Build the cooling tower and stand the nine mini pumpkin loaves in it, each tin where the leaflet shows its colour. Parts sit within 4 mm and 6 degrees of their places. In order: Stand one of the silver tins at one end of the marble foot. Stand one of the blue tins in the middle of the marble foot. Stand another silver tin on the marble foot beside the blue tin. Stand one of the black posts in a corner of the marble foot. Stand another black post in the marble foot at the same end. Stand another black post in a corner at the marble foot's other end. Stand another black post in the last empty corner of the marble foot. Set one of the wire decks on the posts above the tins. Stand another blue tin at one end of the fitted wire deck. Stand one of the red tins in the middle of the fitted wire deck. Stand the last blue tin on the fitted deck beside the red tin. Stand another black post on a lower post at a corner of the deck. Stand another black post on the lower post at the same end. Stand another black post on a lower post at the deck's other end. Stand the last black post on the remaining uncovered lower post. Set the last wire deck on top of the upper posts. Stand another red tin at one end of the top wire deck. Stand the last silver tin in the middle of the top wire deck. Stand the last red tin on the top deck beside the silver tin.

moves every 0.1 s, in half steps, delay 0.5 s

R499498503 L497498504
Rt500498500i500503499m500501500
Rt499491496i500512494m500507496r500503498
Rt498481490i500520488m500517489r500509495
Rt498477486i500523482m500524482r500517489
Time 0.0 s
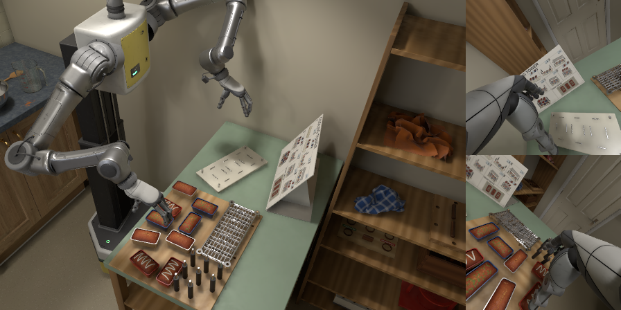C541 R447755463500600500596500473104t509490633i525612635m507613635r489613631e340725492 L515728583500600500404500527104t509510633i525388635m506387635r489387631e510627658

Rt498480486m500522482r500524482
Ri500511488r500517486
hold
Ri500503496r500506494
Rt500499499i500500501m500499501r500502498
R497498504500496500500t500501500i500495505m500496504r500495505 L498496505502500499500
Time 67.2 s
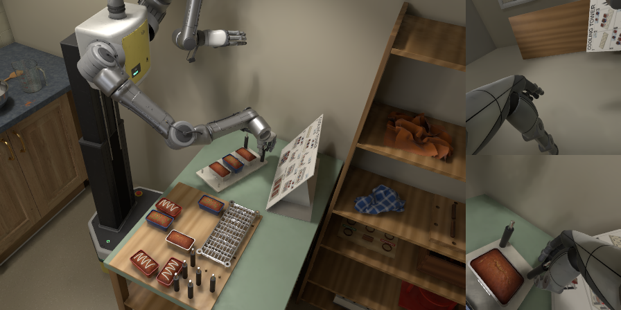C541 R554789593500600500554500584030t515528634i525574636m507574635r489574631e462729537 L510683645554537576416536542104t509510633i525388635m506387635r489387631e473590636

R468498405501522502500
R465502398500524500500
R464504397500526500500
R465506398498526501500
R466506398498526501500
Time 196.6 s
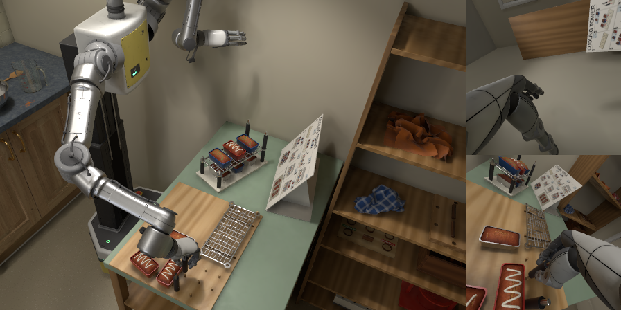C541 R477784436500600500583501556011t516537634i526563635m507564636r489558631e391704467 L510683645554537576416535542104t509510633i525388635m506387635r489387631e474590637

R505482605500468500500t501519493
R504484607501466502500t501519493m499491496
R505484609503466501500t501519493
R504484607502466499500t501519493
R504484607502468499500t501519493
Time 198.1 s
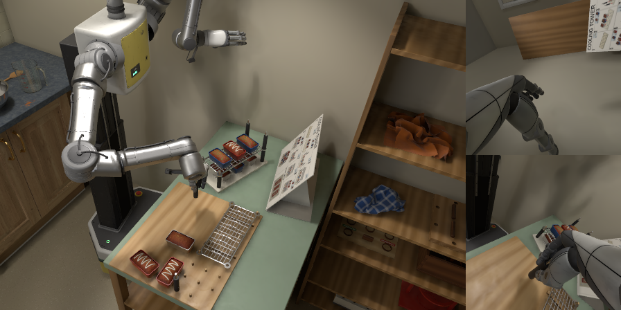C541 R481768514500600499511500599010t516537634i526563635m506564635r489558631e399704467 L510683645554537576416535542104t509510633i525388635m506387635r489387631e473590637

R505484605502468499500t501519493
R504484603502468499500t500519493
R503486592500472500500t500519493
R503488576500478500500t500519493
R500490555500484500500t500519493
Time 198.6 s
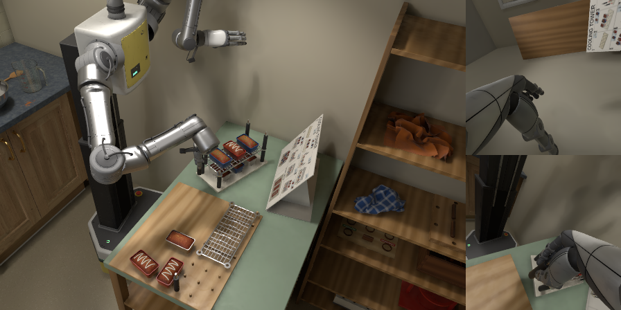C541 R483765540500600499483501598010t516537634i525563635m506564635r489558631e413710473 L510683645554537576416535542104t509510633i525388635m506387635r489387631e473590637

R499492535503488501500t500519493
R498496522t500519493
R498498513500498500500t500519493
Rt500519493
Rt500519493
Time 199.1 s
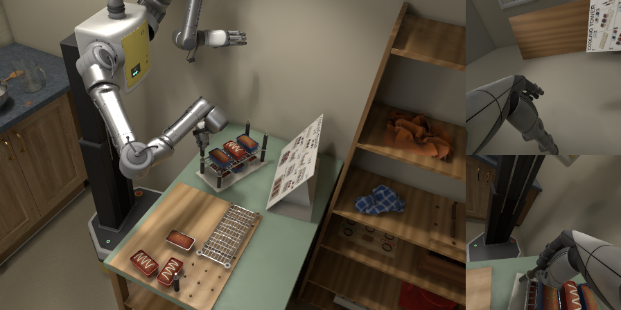C541 R484762564500600499458501591010t516537634i525563635m506564635r489558631e432715484 L510683645554537576416536542104t509510633i525388635m506387635r489387631e473590636

Rt500519493
Rt499519493m501492497
Rt499519493
Rt499519493
Rt499519493
Rt499519493
Rt499519493
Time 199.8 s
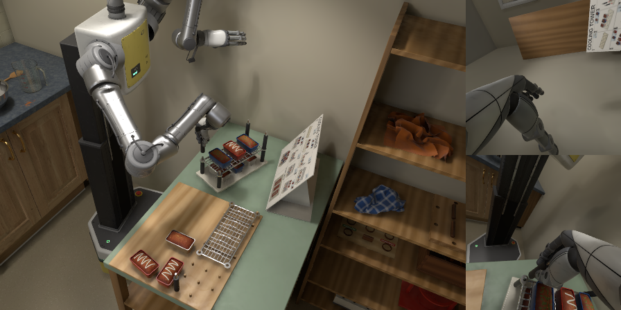C541 R484761567500600500454500589010t516537634i525563635m506564635r489558631e437716487 L510683645554537576416536542104t509510633i525388635m506387635r489387631e473590636

Rt499519493
Rt499519493
Rt499519493
R499506503t499519493
R500518504500498500500t499519493
R499526507t499519493
R498530505t499519493
R497532504t499519493
R496528502t499519493
R498522501t499519493
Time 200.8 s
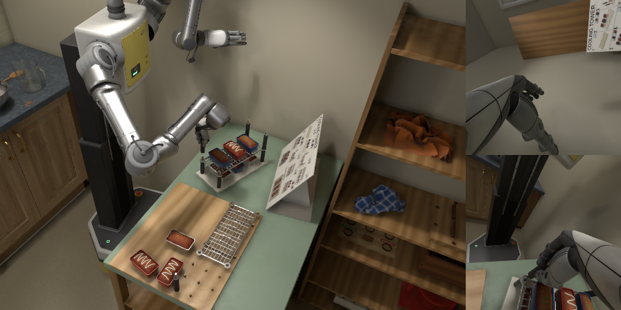C541 R484762567500600500454500589010t516537634i525563635m507564636r489558631e436716487 L510683645554537576416536542104t509510633i525388635m506387635r489387631e473590636

R499520503t499519493
R499514503t499519493
Rt499519493
Rt499519493
Rt499519493
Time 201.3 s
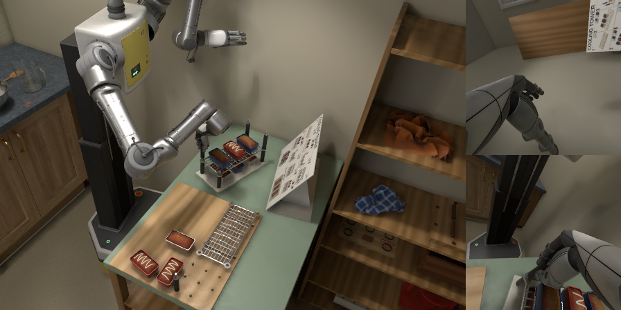C541 R484771568500600500454500589010t516537634i525563635m507564636r489558631e435720489 L510683645554537576416536542104t509510633i525388635m506387635r489387631e473590636

Rt499519493
Rt499510497i499494498m500496498
Rt500501500i500499500m500499500
Rt500499500i500501500m500501500r500501500
hold
Rt500500499i500501500m500501500r500502500
Rt500500499i500501500m500501500r500502500
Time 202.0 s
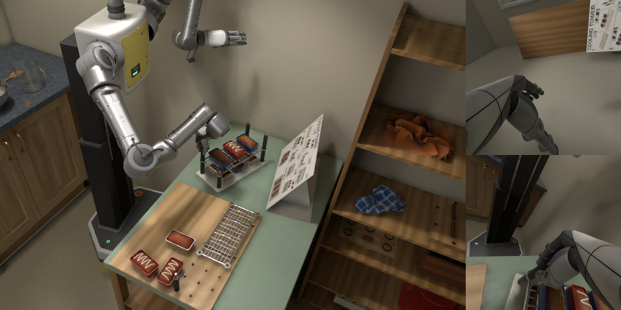C541 R484773568500600500454500589010t516537634i525563635m507564636r489558631e435721490 L510683645554537576416536542104t509510633i525388635m506387635r489387631e473590636

Rt499496500i500506500m500505500r500506500
Rt499491500i499510500m500510499r500512500
Rt499493500i500508500m500507499r500513500
Rt499497500
hold
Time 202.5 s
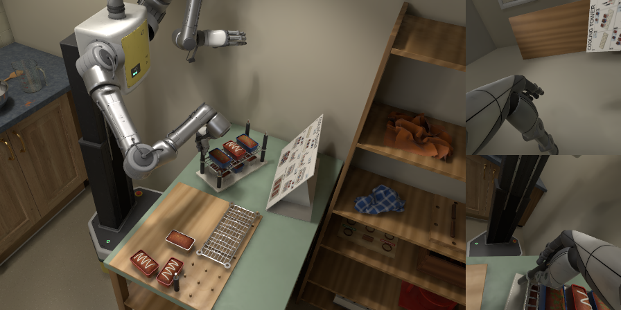C541 R484773568500600500454500589015t516535634i525565636m507566636r489559631e435721490 L510683645554537576416536542104t509510633i525388635m506387635r489387631e473590636

hold
R497492504
R497480504m500499500
R499460503
R499434503
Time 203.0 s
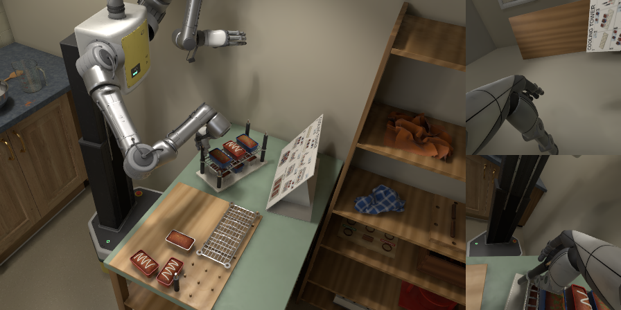C541 R484773568500600500454500589031t515527634i525574636m507574635r489573631e435721490 L510683645554537576416536542104t509510633i525388635m506387635r489387631e473590636

R497420499
R497418495500502500500
R496436477500510500500t500499500m500501500r500501500
R494464451501520502500
R492492427501530502500
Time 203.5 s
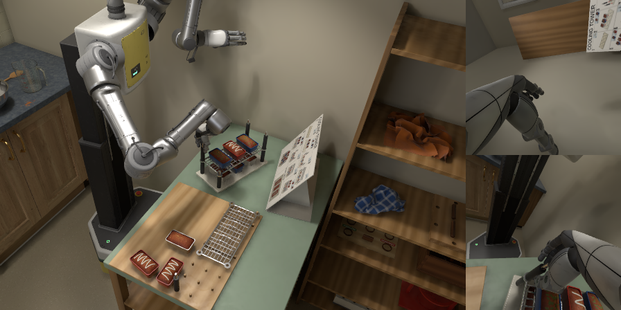C541 R485765568500600500454500589030t515528634i525574636m507573635r489574631e436718488 L510683645554537576416536542104t509510633i525388635m506387635r489387631e473590636

R489510410500536500500
R487518402500540500500
R488520399498540501500
R489520401498540501500
R489518401500540500500
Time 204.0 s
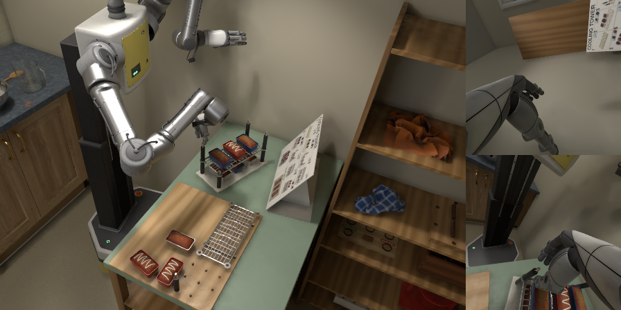C541 R484751560500600500463500593032t515527634i525574636m507574635r489575631e434710482 L510683645554537576416536542104t509510633i525388635m506387635r489387631e473590636

R489518401499540498500
R490520398497542499500
R488520399498540501500
R488518399500540500500
R490518398497540499500
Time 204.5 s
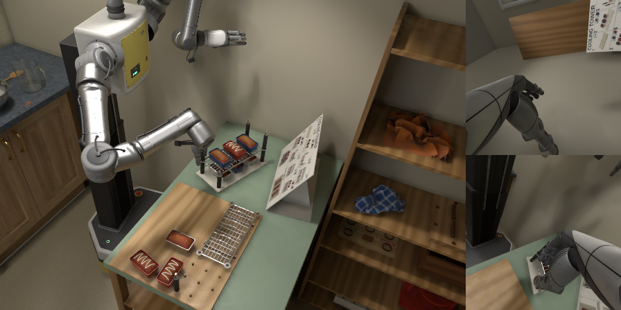C541 R481756533500600501500499600032t515527634i525574636m507574635r489575631e409705470 L510683644554537576416536542104t509510633i525388635m506387635r489387631e473590636

R489518401497540499500
R489518401498540501500e461478496
R488520399500542500500e469478497
R488518399497540499500
R489518401497540499500
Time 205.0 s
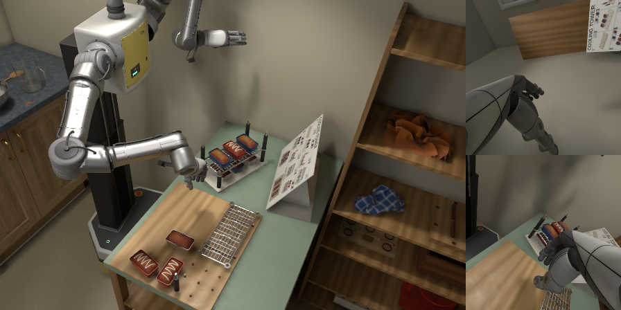C541 R478763501500600501541500591032t515527634i525574636m507574635r489575631e386696464 L510683644554537576416536542104t509510633i525388635m506387635r489387631e473590637

R489518401497540499500
R489518401497540499500
R489518401500542500500
R489518401500540500500
R491520400497540499500
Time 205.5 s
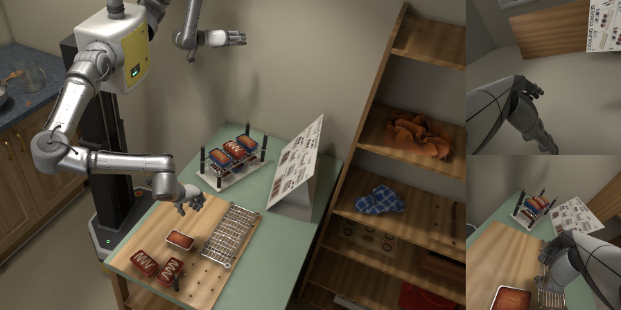C541 R475768473500600500573500569032t515527634i525574636m507574635r489575631e377691464 L510683645554537576416536542104t509510633i525388635m506387635r489387631e474590637

R490520403497540499500
R489516410498538501500e514512501
R492514422498534501500e519512501
R495510441497526499500e519514501
R498506462497516499500
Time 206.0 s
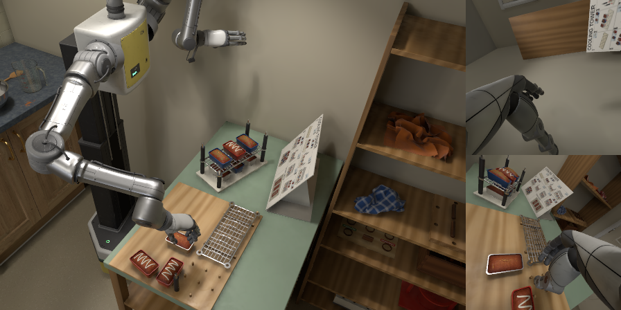C541 R473773448500600501591500540032t515527634i525574636m507574635r489575631e374692464 L510683645554537576416536542104t509510633i525388635m506387635r489387631e474590637

R497502479497510499500
R497500490498506501500
R498500496
hold
hold
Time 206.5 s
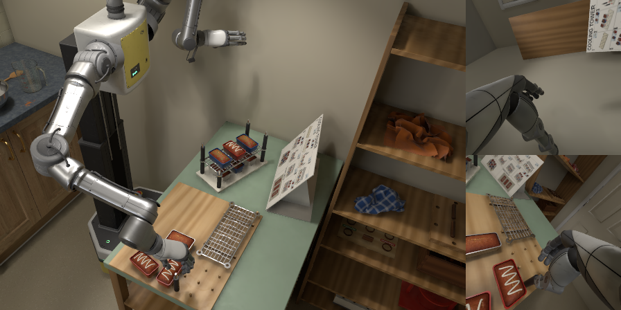C541 R471778426500600501599500511032t515527634i525574636m507574635r489575631e377695465 L510683644554537576416536542104t509510633i525388635m506387635r489387631e474590637

hold
hold
hold
R498494505
hold
hold
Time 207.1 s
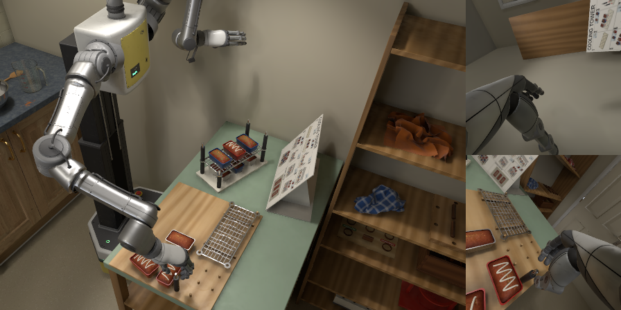C541 R470778423500600500600500508032t515527634i525574636m507574635r489575631e378696465 L510683645554537576416536542104t509510633i525388635m506387635r489387631e474590637

hold
R497508504
R496520502499502498500
R496536502
R499550503
R499554503500500500500
R499548503
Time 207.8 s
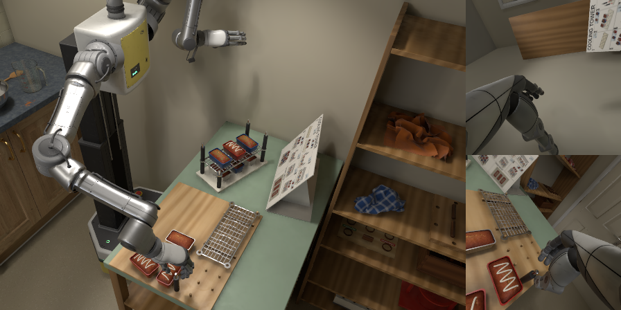C541 R471778423500600500600500508032t515527634i525574636m507574635r489575631e378695465 L510683645554537576416536542104t509510633i525388635m506387635r489387631e474590637

R499534503
R497520504
R497506504
R497500504
hold
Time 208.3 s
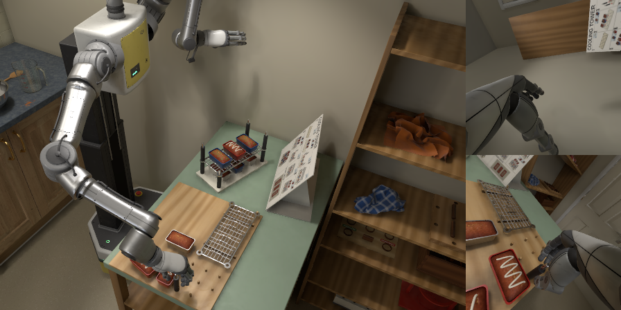C541 R470791423500600500600500507032t515527634i525574636m507574635r489575631e381703467 L510683644554537576416535542104t509510633i525388635m506387635r489387631e474590637

Rt500501500i500498500m500498500r500499500
Rt501505500i500494500m500495500r500496500
hold
Ri500494500m500495500r500496500
Rt500503500i500494500m500495500r500496500
Rt500503500i500494500m500495500r500496500
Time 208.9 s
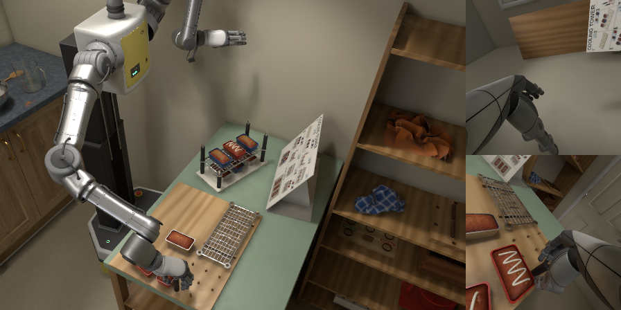C541 R470795423500600500600500507032t515527634i525574636m507574635r489575631e383708468 L510683645554537576416536542104t509510633i525388635m506387635r489387631e474590637

Rt501503500i500494500m500495500r500496500
Rt501504500i499494500m500495500r500496500
Rt500501500i499498499m500499500r500495500
Rt501508498i499495498m499498499r500493500
Rt502517494i498492496m499496497r500493500
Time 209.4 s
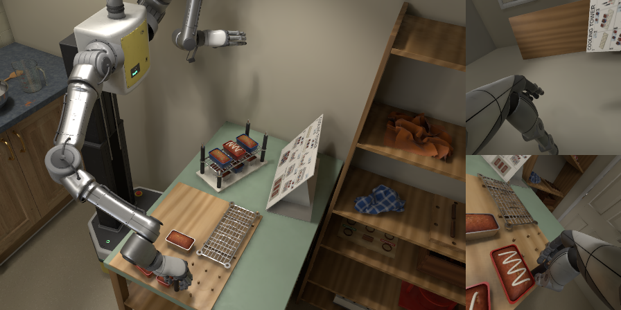C541 R470795423500600500600500507018t516532634i525565636m507566635r489569631e383708468 L510683645554537576416536542104t509510633i525388635m506387635r489387631e474590637

Rt502519494i498490496
Rt501513496i499492497m500496498
Rt500512497i499491497
Rt500512496
Rt500512496
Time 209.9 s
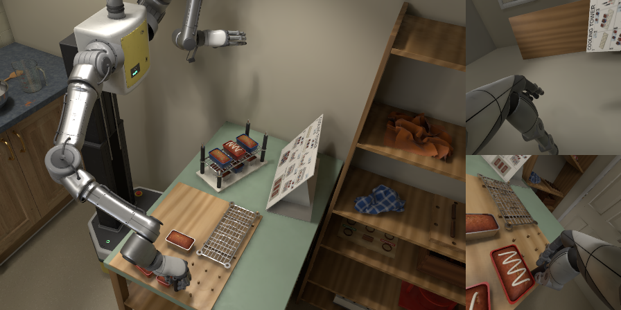C541 R470795423500600500600500507013t516533634i525561636m507564636r489562631e383707468 L510683645554537576416536542104t509510633i525388635m506387635r489387631e474590636

Rt500512496i498492497
R499494503t500512496m500495498
R499484503t500512496
R497474504t500512496
R497464504t500512496
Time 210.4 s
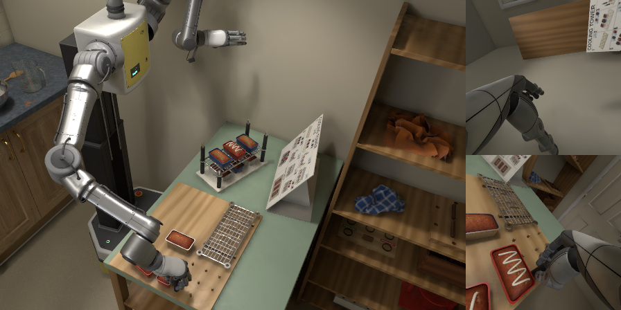C541 R470795423500600500600500507011t516536634i525561635m506564635r489557631e383708468 L510683645554537576416536542104t509510633i525388635m506387635r489387631e474590636

R497454504t500512496
R499442507t499512496e491462487
R501436515t499512497e486456487
R508448539t499512497e484462491
R514468563500502500500t499514496i499491497e483468494
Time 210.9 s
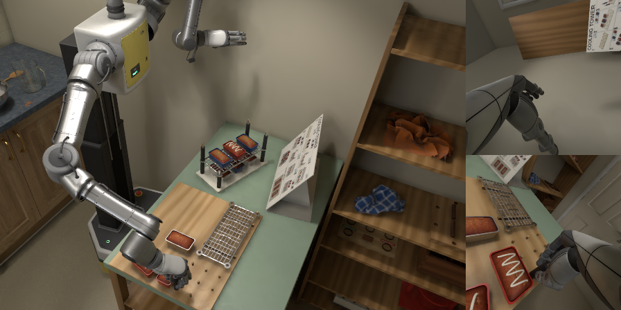C541 R470792423500600500600500507011t516536633i525561635m506564635r489557631e382706468 L510683644554537576416536542104t509510633i525388635m506387635r489387631e474590636

R521478584t500517494i498490496m500494497
R524482601502502499500t500518493i498489495
R525482607502504499500t500518493
R527484606t499518494
R527484606502502499500t499517494
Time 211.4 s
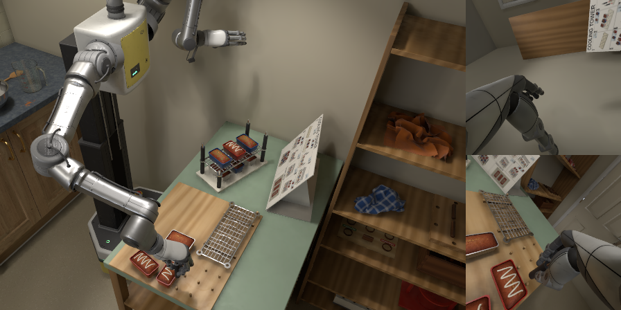C541 R472778429500600500600500507011t516535634i525561635m506564635r489557631e376695465 L510683644554537576416536542104t509510633i525388635m506387635r489387631e474590636

R527482606502504499500t499517494
R527484606t499517494
R526484609500502500500t499517494i498489496
R528482608500502500500t499517494
R527482606t499517494
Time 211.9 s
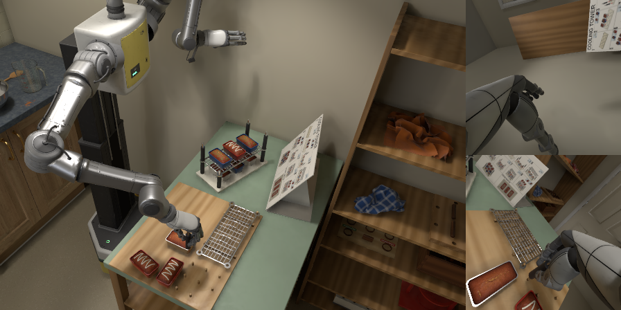C541 R479774456500600500600500504011t516536633i525561635m506564635r489557631e372691464 L510683645554537576416536542104t509510633i525388635m506387635r489387631e474590637

R527482606502502499500t499517494
R527484606502504499500t498517494
R527484606t498517494
R527484606500502500500t498517494
R527484606t498517494
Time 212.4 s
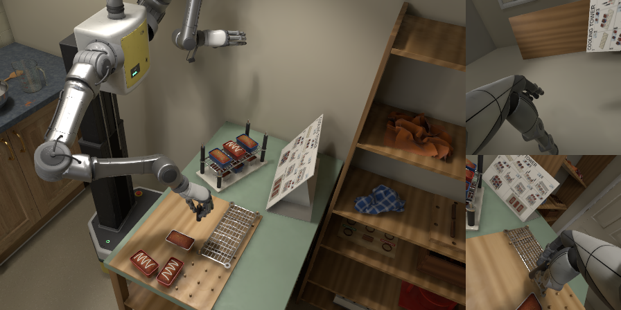C541 R487770487500600500600500501011t516536633i525561635m506564635r489557631e376707469 L510683645554537576416535542104t509510633i525388635m506387635r489387631e473590637

R525482607500502500500t498517494
R525482607t498517494m500493497
R526484605500502500500t498517494
R524486594500502500500t498517494
R518486579500502500500t498517494
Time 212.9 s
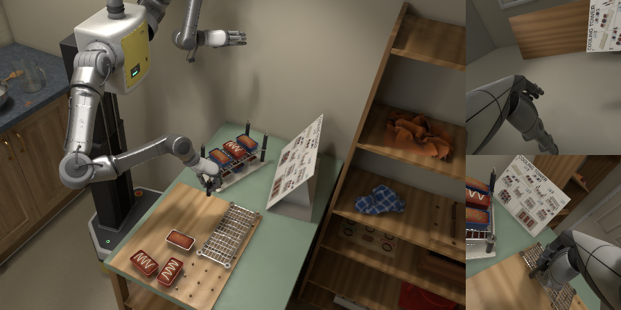C541 R494766512500600500600500498011t516536633i525561635m506564635r489557631e387720474 L510683644554537576416536542104t509510633i525388635m506387635r489387631e473590637

R512488559t497517494
R508492539t497517494
R504496523t497514496i499490497m500494498
R501496513t496511497i499492497m500495498
Rt496511497
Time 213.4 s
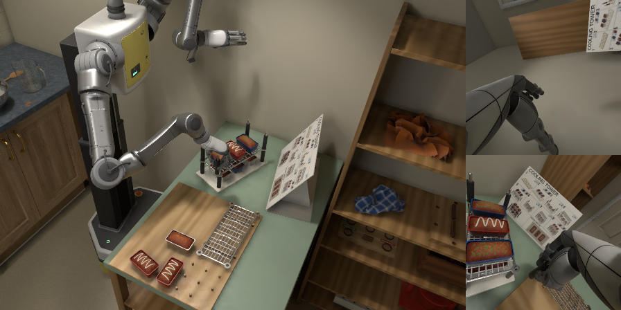C541 R502762539500600500600500496011t516536633i525561635m507564635r489557631e406734486 L510683645554537576416535542104t509510633i525388635m506387635r489387631e473590637

Rt496512496i498493497
Rt496512496i498494498
Rt496512496
R499498503500502500500t496512496
Rt496512496
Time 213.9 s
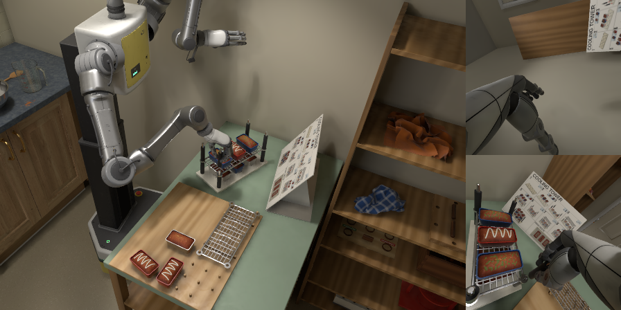C541 R503761546500600500600500496011t516535634i526560635m507564635r489557631e414737492 L510683644554537576416536542104t509510633i525388635m506387635r489387631e473590636

R499504503t496512496
R500516504t496512496
R500526504t496512496
R500532504t496512496
R499532503t496512496
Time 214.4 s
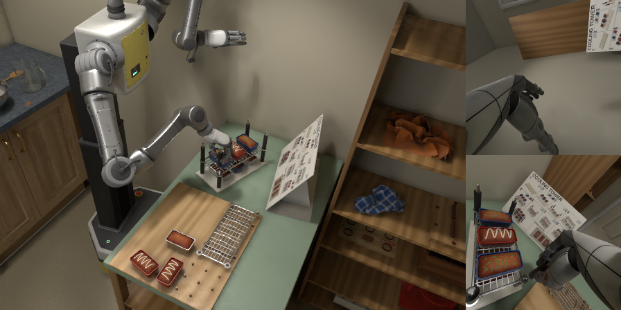C541 R504761546500600500600500495011t516535634i525561635m507564635r489557631e414737492 L510683645554537576416536542104t509510633i525388635m506387635r489387631e473590636

R498528501t496512496
R498522501t496512496
R497520504t495512496
R497514504t495512496
Rt495512496
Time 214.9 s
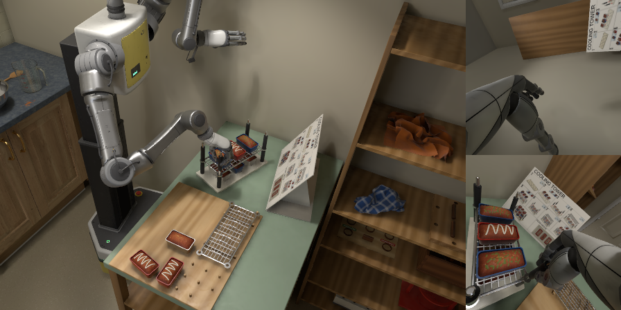C541 R504768547500600500600500495011t516535633i525561635m507564635r489557631e411740494 L510683645554537576416535542104t509510633i525388635m506387635r489387631e473590636

Rt495512496
Rt495512496
Rt495512496
Rt497506498i500496499m500498499
Rt500501500i500499500m500499500
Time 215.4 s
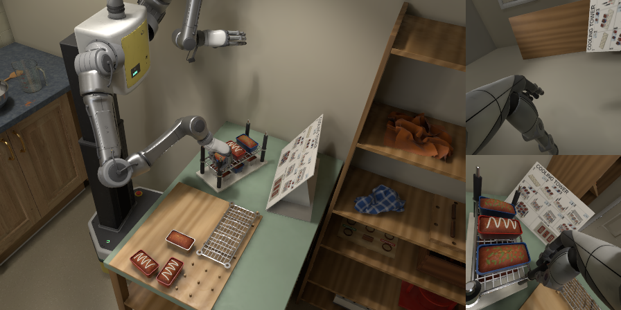C541 R504773547500600500600500495011t516535633i525561635m507564635r489557631e410741495 L510683645554537576416536542104t509510633i525388635m506387635r489387631e473590636

Rt500499500i500501500m500501500r500501500
hold
Rt500499500i500501500m500501500r500502500
Ri500502500m500501500r500502500
Rt499495500i500506500m500506500r500506500
Rt499493500i500511500m500508500r500509500
Rr500512500
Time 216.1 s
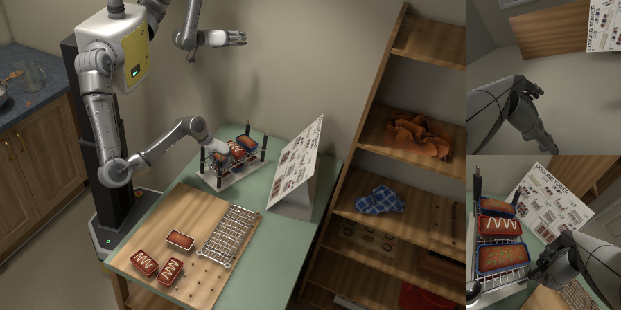C541 R504773547500600500600500495014t516534634i525562636m507565635r489557631e409741495 L510683645554537576416536542104t509510633i525388635m506387635r489387631e473590636

Rt500498500r500510500
Rt500501500
hold
R499492503
R499478503
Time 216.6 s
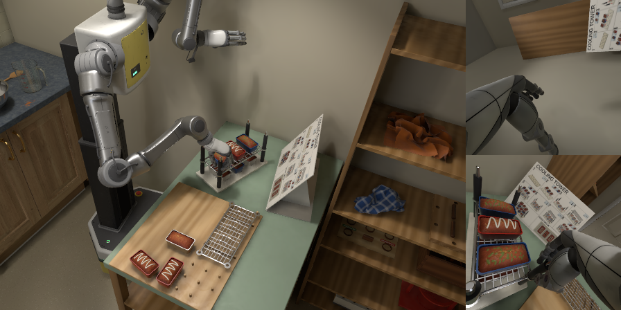C541 R504773547500600500600500495025t515529634i525569636m507571635r489564631e410741495 L510683645554537576416536542104t509510633i525388635m506387635r489387631e473590636

R499458503e521482488
R498436501
R500430496t499496501i500503500m499504500r500504500
R501442486501504502500t499493500i500507500m499507500r500507500
R506474469501508502500t498490500i500509500m500510500r500510500
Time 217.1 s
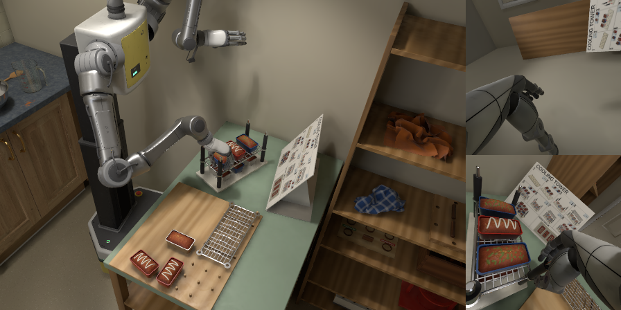C541 R504773547500600500600500495030t515528634i525574636m507574635r489574631e410741495 L510683645554537576416536542104t509510633i525388635m506387635r489387631e473590636

R510512451502510499500t498490500i500510500m500510500r500511500
R513540433504514498500t498489500i500511500m500511500r500511500
R516554421504516498500t498489500i500511500m500511500r500511500
R518560412504518498500t498489500i500511500m500511500r500510500
R518562412503518496500t498489500i499510500m500510500r500510500
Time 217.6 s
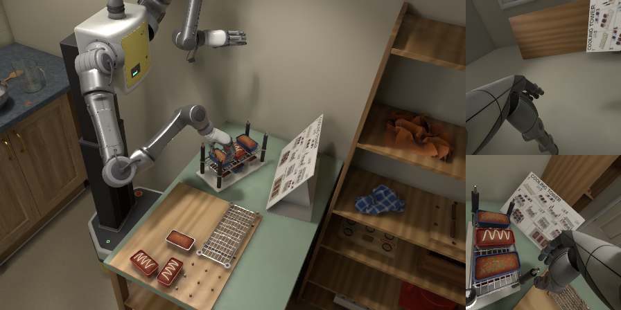C541 R505758544500600501600500493040t514523634i525579636m506579635r489579631e415735491 L510683645554537576416536542104t509510633i525388635m506387635r489387631e473590636

R518562412503518496500t498490500i499510500m500510500r500510500e475500496
R518560412503518496500t498490500i500510500m500511500r500510500
R518560412504518498500t498490499i500510500m500511500r500511500
R518562412504518498500t499490497i500510497m500511498r500511498
R518558417503518496500t499489495i500510495m500510496r500511496
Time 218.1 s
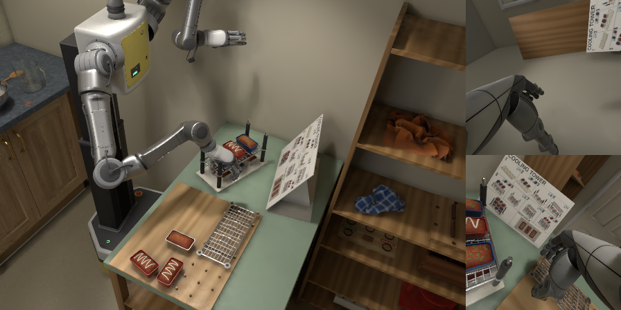C541 R509770523501600504598500479075t511506634i525597636m506597636r489597631e404736488 L510683644554537576416536542104t509510633i525388635m506387635r489387631e473590637

R515552428503516496500t499488494i500512494m500510494r500510495
R510540444501512497500t499489495i500513493m500510494r500509495
R507526462499508498500t499494497i500509495r500506496
R505514479499506498500i501508494
R501506490i501506495
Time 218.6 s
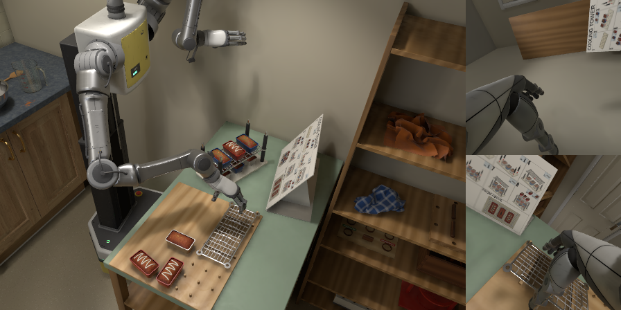C541 R515787499503600508593500464104t509489633i525612635m507614635r489614630e402737488 L510683645554537576416536542104t509510633i525388635m506387635r489387631e473590636

R500502496i501506496
Ri500500499
hold
hold
R497506504
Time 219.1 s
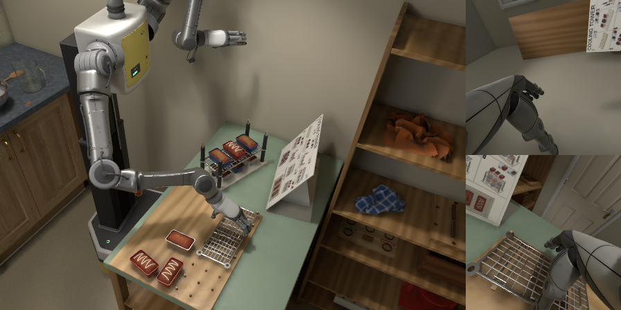C541 R517796488505599509590499456104t507478627i525623631m507625628r488625624e403738490 L510683645554537576416535542104t509510633i525388635m506387635r489387631e473590636

R497516504
R499528503
R499534503
R498530501
R497518504
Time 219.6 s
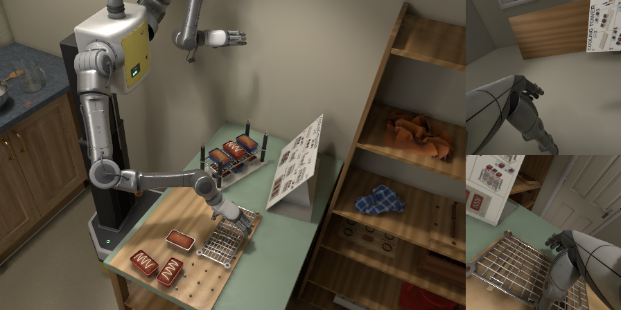C541 R517796487506599509590499456104t507477627i525624627m507626628r488626624e403738490 L510683645554537576416536542104t509510633i525388635m506387635r489387631e473590636

R497506504
hold
hold
Rt500501500i500499501m500498501r500499501
Rt500499500i499500500m500499500r500497502
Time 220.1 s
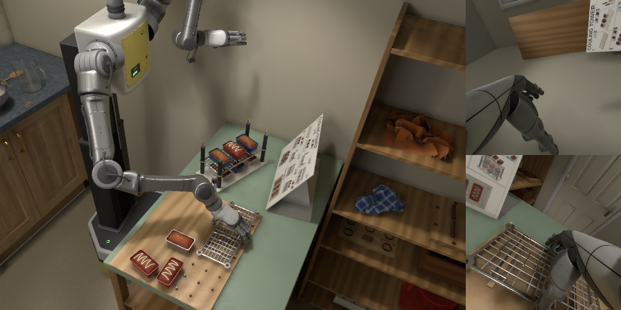C541 R517805487505599509590499456104t507477627i525624627m507626628r488626624e404741493 L510683645554537576416535542104t509510633i525388635m506387635r489387631e473590636

Rt500505502i500497501m500498501r500497502
Rt500501500i500498501r500499501
Rt499500500i501500500m499500500r500499501
R498498501t499506502i500497502m500498501
Rt499515504i500492503m500495501
Rt499519505i499489504m500494502
Rt499515503r500496502
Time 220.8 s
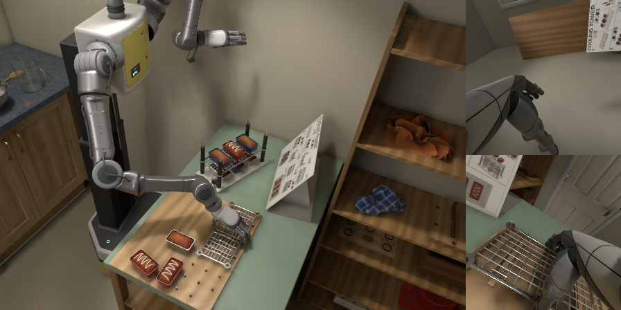C541 R517805487505599509590499455104t507478627i525623628m507624628r489623625e404741494 L510683645554537576416536542104t509510633i525388635m506387635r489387631e473590636

Rt499516503i499488504m500494502r500494504
Rt499516503m500493502
Rt499516503r500496501
Rt499517504r500495501
Rt499518503r500496501
Rt499518503r500498501
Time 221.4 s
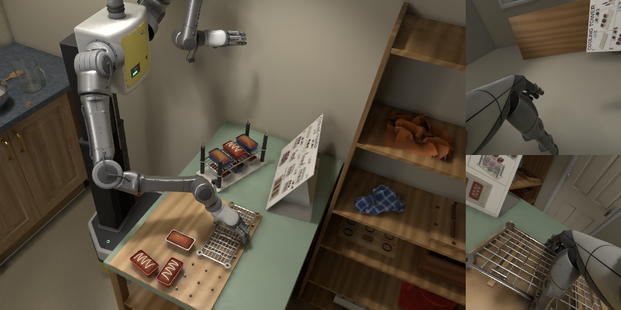C541 R517805487506599509590499455104t508486630i525620630m506621630r489621627e404741494 L510683645554537576416536542104t509510633i525388635m506387635r489387631e473590636

Rt499518503
Rt499517503r500496501
R499498503t498517503
Rt498517503
Rt498517503r500497501
R499500503t498517503
Rt498517503
Rt498518503
Rt498518503
Rt498518503
R498492501t498518503
R498482501t498518503i500488504
R499466503t498518503
